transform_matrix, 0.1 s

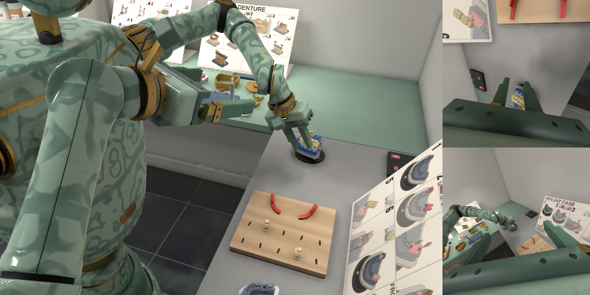R 370 -1 1287, 43 85 -29, 88 -47 -7, 110. L 472 361 977, 46 12 -88, -88 19 -43, 29. Base. Camera 548 -469 1533, -29 76 -58, 94 35 0
right matrix: 0.195 0.881 0.432 0.370 0.227 -0.469 0.854 -0.001 0.954 -0.068 -0.292 1.287; gripper: 0.110
left matrix: -0.114 -0.881 0.460 0.472 -0.975 0.188 0.120 0.361 -0.192 -0.434 -0.880 0.977; gripper: 0.029
base: 0.000 0.000 0.000

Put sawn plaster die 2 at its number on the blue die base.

right matrix: 0.194 0.881 0.432 0.370 0.227 -0.469 0.854 -0.001 0.954 -0.068 -0.291 1.287
left matrix: 0.134 -0.867 0.480 0.469 -0.991 -0.104 0.088 0.327 -0.027 -0.488 -0.873 0.975
